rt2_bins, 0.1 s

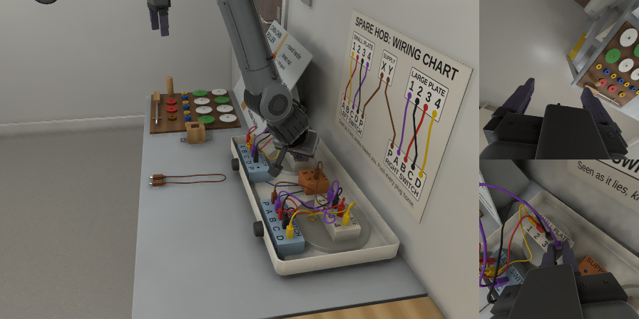R 296 -554 72, 56 39 -73, 57 -82 0, 17. L 214 238 215, 0 0 -100, 0 -100 0, 94. Base. Camera -260 -1206 589, 42 73 -54, 87 -49 1

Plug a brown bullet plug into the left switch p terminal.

0 126 127 132 128 128 128 185 128 128 128 128 128 128 0 128 128 128
